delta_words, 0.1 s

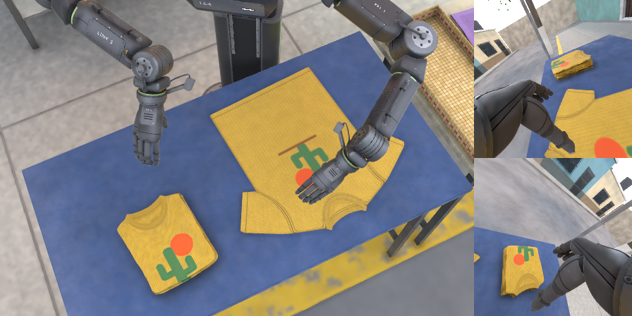R -222 1117 587, 0 100 0, -20 0 -98, 81, tips 13 -10 103, 18 89 104, 3 90 105, -11 90 102, -24 88 86. L 145 1329 576, -27 95 15, 72 9 68, 81, tips 13 10 103, 18 -89 104, 3 -90 105, -11 -90 102, -24 -88 86. Base. Camera 2268, -4 90 44, 100 4 0

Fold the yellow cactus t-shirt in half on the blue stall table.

R right 0 tipaway 0 L left 11 down 26 near 14 tipnear 3 cw 6 tipright 4 B500500500
